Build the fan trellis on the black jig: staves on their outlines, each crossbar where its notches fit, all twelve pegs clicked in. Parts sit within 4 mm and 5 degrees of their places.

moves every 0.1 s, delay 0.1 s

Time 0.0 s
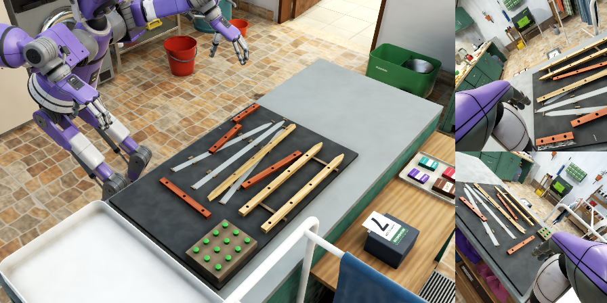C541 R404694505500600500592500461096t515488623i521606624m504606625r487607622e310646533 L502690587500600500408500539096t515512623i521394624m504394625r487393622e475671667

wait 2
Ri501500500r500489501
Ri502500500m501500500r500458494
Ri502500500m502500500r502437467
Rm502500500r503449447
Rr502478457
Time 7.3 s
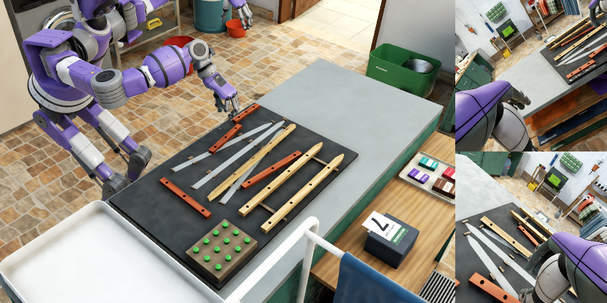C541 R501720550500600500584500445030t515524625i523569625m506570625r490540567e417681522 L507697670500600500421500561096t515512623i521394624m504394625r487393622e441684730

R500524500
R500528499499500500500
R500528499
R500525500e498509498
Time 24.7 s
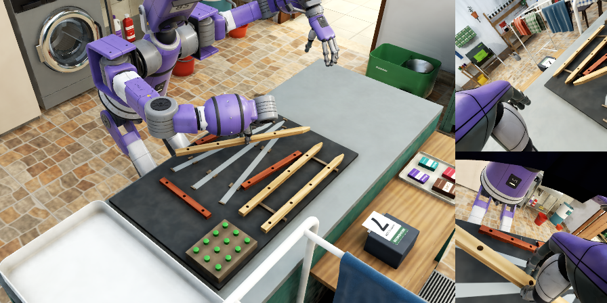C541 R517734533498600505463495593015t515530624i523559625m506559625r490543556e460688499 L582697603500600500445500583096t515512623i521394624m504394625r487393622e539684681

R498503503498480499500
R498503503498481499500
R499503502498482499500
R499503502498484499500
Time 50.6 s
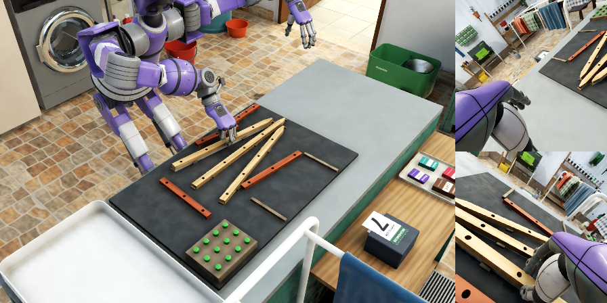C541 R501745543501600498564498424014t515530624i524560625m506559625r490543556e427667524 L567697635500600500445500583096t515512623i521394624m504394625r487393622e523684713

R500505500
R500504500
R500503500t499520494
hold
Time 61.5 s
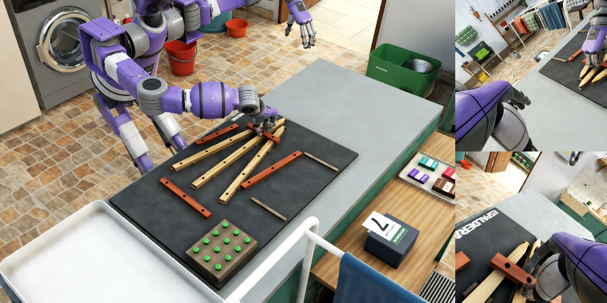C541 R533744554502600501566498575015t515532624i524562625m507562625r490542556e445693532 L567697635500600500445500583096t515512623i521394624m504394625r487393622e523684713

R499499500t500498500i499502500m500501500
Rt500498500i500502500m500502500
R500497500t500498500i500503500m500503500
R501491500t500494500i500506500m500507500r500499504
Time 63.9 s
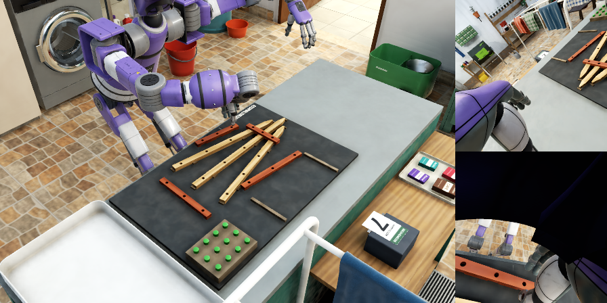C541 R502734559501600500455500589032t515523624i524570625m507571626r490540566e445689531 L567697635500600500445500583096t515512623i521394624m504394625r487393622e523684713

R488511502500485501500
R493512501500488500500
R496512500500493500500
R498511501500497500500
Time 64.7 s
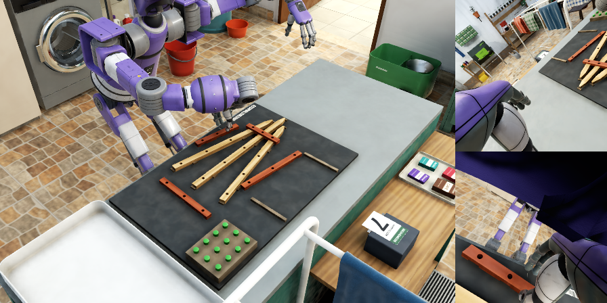C541 R499741559500600500440500580032t515523624i524570625m507571626r490540566e445693531 L567697635500600500445500583096t515512623i521394624m504394625r487393622e523684712

R500500500
R500501500
R500505500
R500509500
R500511500
R500510500
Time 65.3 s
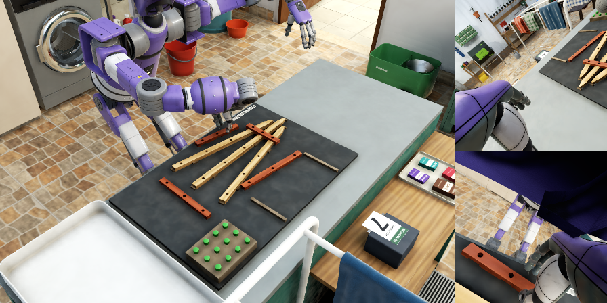C541 R499744559500600500440500580032t515523624i524570625m507571626r490540566e445695531 L567697635500600500445500583096t515512623i521394624m504394625r487393622e523684712

R500509500
R500507500
hold
hold
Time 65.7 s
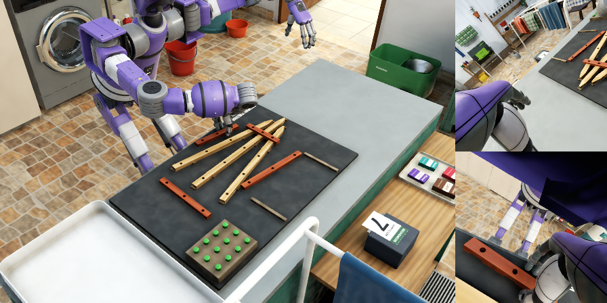C541 R499747559500600500440500580032t515523624i524570625m507571626r490540566e445696532 L567697635500600500445500583096t515512623i521394624m504394625r487393622e523684712

hold
Rt500505500i500495500m500494500
hold
Rt500505500i500495500m500494500
Rt500505500i500495500m500494500
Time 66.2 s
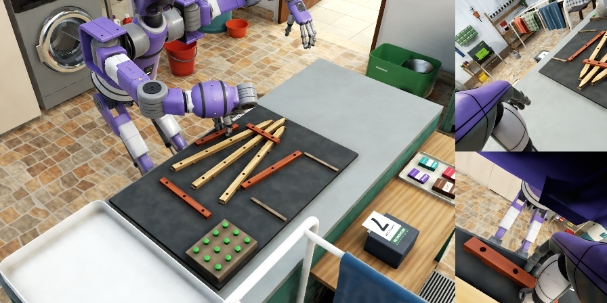C541 R499747559500600500440500580023t515527624i524566625m507566626r490540566e445696532 L567697635500600500445500583096t515512623i521394624m504394625r487393622e523684712

Rt500504500i500495500m500494500
Rt500504500i500495500m500494500
Rt500502499i500499499m500498499
Rt501510497i499496498m499496497r500500499
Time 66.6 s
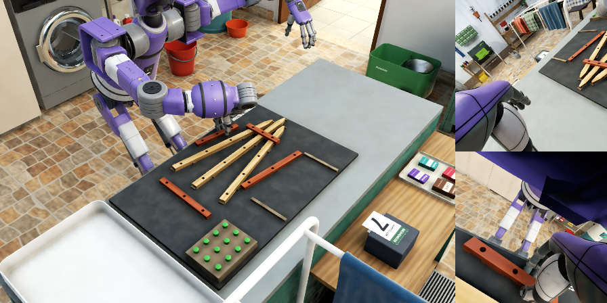C541 R499747559500600500440500580017t515529625i524561626m507561626r490540566e445696532 L567697635500600500445500583096t515512623i521394624m504394625r487393622e523684712

Rt501518494i499493497m499493496r500500497
Rt502521493i499491498m499490496
R500496500i499491497r500500497
R500489500m500490496r500500497
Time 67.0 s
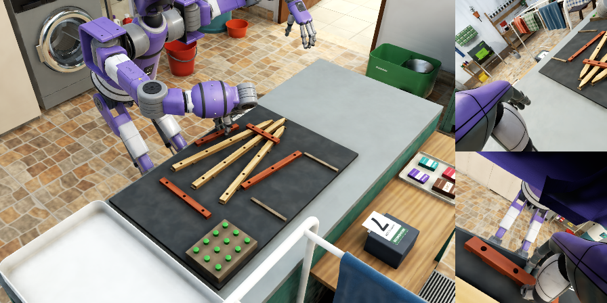C541 R499747559500600500440500580015t515531624i524561625m506561626r490540563e445696532 L567697635500600500445500583096t515512623i521394624m504394625r487393622e523684712

R500482500e501486499
R500477500r500500497e500484499
R500478500499503501500
R500484500500508501500r500501497
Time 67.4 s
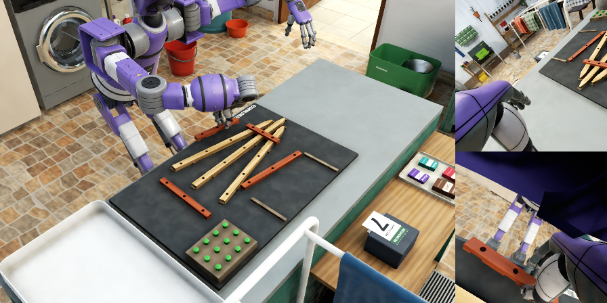C541 R499739559500600500440500580015t515531624i524561625m507561626r490540560e445692531 L567697635500600500445500583096t515512623i521394624m504394625r487393622e523684713

R501487501500513500500
R502487502500516500500
R505487504500518500500r500501499
R508489506500518500500
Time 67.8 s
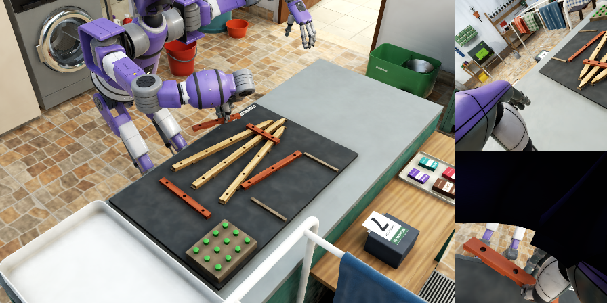C541 R500733560500600500460500592015t515531624i524561625m507561626r490541557e442689529 L567697635500600500445500583096t515512623i521394624m504394625r487393622e523684713

R510492508500518500500
R511495509501518500500r499501499e495496497
R512497509501519500500
R513499509500519499500
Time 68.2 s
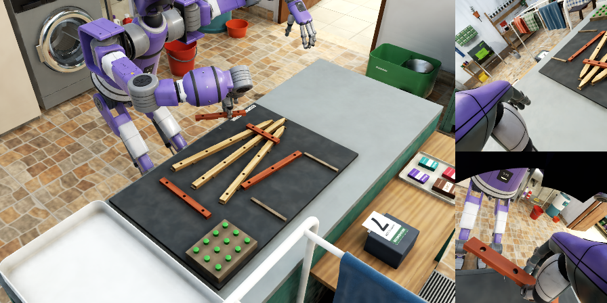C541 R504730563499600500483500599015t515531624i524561625m507561626r490542556e441688528 L567697635500600500445500583096t515512623i521394624m504394625r487393622e523684713

R513500509500518499500
R513500510500518500500
R512500510500518500500
R512500510500519499500
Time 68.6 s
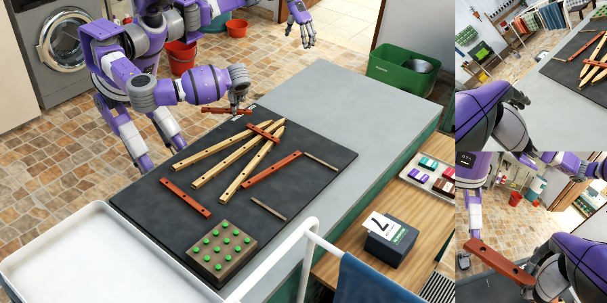C541 R510730568499600500513500599015t515531624i524561625m507561626r489543556e440688527 L567697635500600500445500583096t515512623i521394624m504394625r487393622e523685712

R512500509500519499500e497495498
R512500509500518500500e497493499
R513500510501518500500e499492500
R513500510501518499500e500493500
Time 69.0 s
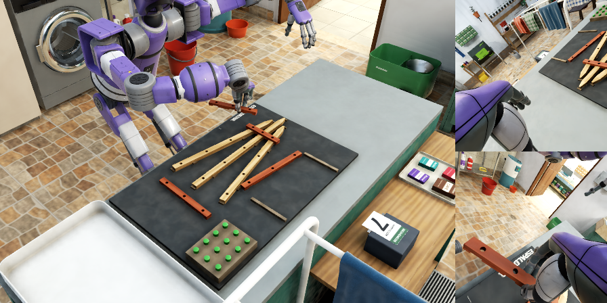C541 R515730572499600500540500592015t515531624i524561625m507561626r489543556e439685527 L567697635500600500445500583096t515512623i521394624m504394625r487393622e523684713

R512499509500518499500e500494500
R512500509500518500500e501493501
R511500509500516500500
R509500507500513500500
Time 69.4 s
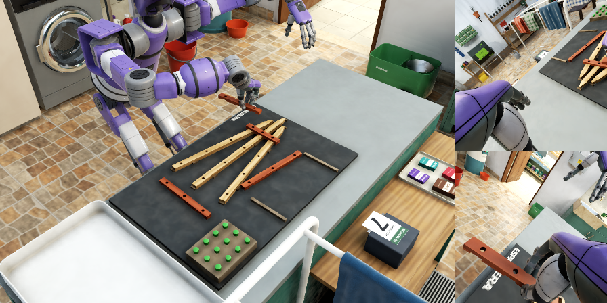C541 R520730576499600500562500579015t515531624i524561625m507561626r489543556e439682527 L567697635500600500445500583096t515512623i521394624m504394625r487393622e523684712

R506499505500509499500
hold
R501500501500501500500
hold
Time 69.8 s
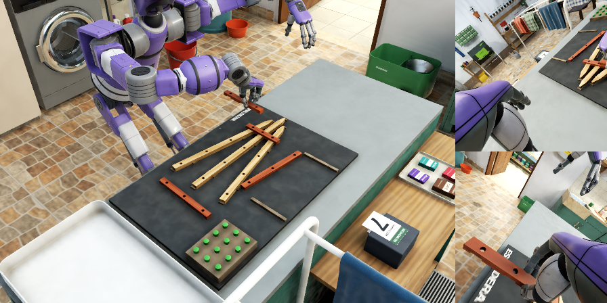C541 R521730578500600500568500573015t515531624i524561625m507561626r489543556e440681528 L567697635500600500445500583096t515512623i521394624m504394625r487393622e523684712

R500500500
B502498500
B506494500
B511487500
